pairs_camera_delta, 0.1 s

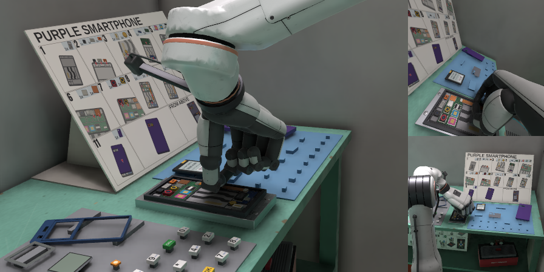R 30 81 785, -10 91 41, 56 -29 78, 0, tips 25 58 155, 27 77 157, 9 62 105, -14 57 94, -30 55 85. Base. Camera 1098, -5 -95 -30

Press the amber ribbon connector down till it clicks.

position x=+0 y=+5 z=+2 rotation rx=+0.0 ry=-0.1 rz=+0.0 thumb thumb_x=+1 thumb_y=+7 thumb_z=-4 index index_x=+1 index_y=-9 index_z=-5 middle middle_x=+0 middle_y=+0 middle_z=-3 ring ring_x=+0 ring_y=+0 ring_z=-3 little little_x=+0 little_y=+0 little_z=-3 | base forward=+0 left=+0 turn_left=+0.0
